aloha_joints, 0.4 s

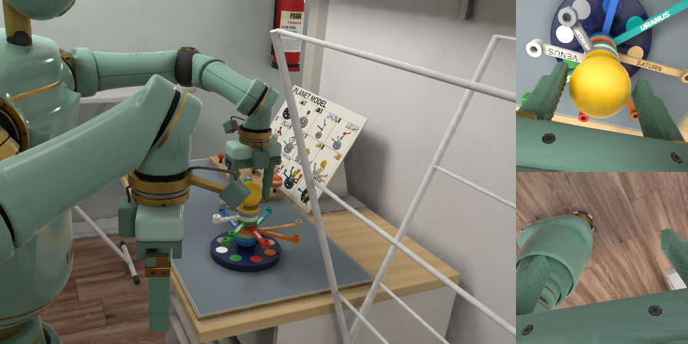R joints 139 88 -109 134 149 -128 93, 338 -367 245, 0 0 -100, 0 -100 0, 110. L joints 104 28 -94 96 125 -105 29, 514 107 155, -1 0 -100, 95 31 0, 65. Torso joints 253. Base. Camera 353 -890 601, 16 92 -36, 99 -15 7
[1.809, 0.488, -1.648, 1.678, 2.179, -1.831, 0.506, 0.59, 2.421, 1.543, -1.904, 2.343, 2.603, -2.231, 1.619, 1.00, 0.253, 0.000, 0.000, 0.000]

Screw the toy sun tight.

[1.928, 0.473, -1.808, 1.680, 2.207, -1.673, 1.308, 0.59, 2.421, 1.543, -1.904, 2.343, 2.603, -2.231, 1.619, 1.00, 0.253, 0.000, 0.000, 0.000]
